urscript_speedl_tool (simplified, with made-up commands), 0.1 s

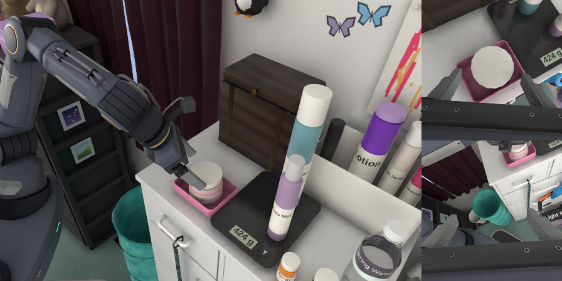R -317 344 350, 41 72 56, 57 28 -77, 110. L -25 513 498, 54 83 14, 25 0 -97, 94. Camera 609, 1 66 75, 100 -2 0

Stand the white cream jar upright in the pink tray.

right: speedl(in_tool([0.000, 0.000, 0.000, 0.00, 0.00, 0.00]), a=5)
right: rq_move(0)
left: speedl(in_tool([-0.006, 0.004, -0.149, 0.00, 0.00, 0.00]), a=5)
left: rq_move(36)
